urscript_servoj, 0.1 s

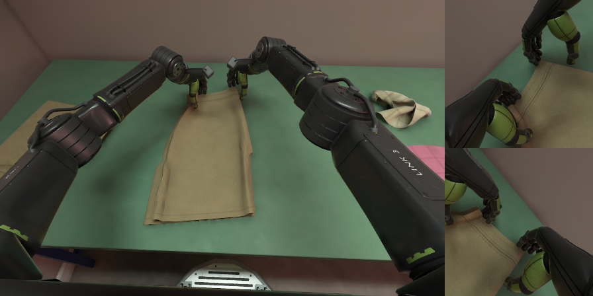R joints 78 -5 -78 13 89 -46 -15, 711 -24 867, -4 8 -100, 88 47 1, 62, tips 15 8 124, 21 85 125, 4 85 125, -13 86 122, -28 88 109. L joints 66 18 -62 56 52 -56 21, 678 107 856, -3 -8 -100, -97 25 1, 62, tips 15 -9 124, 21 -86 125, 3 -85 125, -13 -85 121, -28 -88 109. Torso joints 411. Base. Head 2 54. Camera 98 4 1370, 58 2 -82, 4 -100 0
servoj([1.3649, -0.0801, -1.3533, 0.2348, 1.5511, -0.8032, -0.2686]) # right
rq_move(90) # right
set_thumb([0.015, 0.008, 0.124]) # right
set_index([0.021, 0.085, 0.125]) # right
set_middle([0.004, 0.085, 0.125]) # right
set_ring([-0.013, 0.086, 0.122]) # right
set_little([-0.028, 0.088, 0.109]) # right
servoj([1.1442, 0.3150, -1.0835, 0.9792, 0.9045, -0.9793, 0.3655]) # left
rq_move(91) # left
set_thumb([0.015, -0.009, 0.124]) # left
set_index([0.021, -0.086, 0.125]) # left
set_middle([0.003, -0.085, 0.125]) # left
set_ring([-0.013, -0.085, 0.121]) # left
set_little([-0.028, -0.088, 0.109]) # left
set_torso([0.411])
set_base([0.000, 0.000, 0.0000])
set_head([0.0376, 0.9489])

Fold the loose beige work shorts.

servoj([1.3665, -0.1173, -1.3204, 0.1644, 1.5481, -0.8030, -0.3142]) # right
rq_move(89) # right
set_index([0.021, 0.084, 0.125]) # right
set_middle([0.004, 0.086, 0.125]) # right
set_ring([-0.013, 0.085, 0.122]) # right
servoj([1.1357, 0.3276, -1.0797, 0.9826, 0.9109, -0.9725, 0.3526]) # left
rq_move(90) # left
set_thumb([0.015, -0.008, 0.124]) # left
set_index([0.021, -0.085, 0.125]) # left
set_middle([0.004, -0.085, 0.126]) # left
set_ring([-0.013, -0.086, 0.122]) # left
set_base([0.000, 0.000, -0.0001])
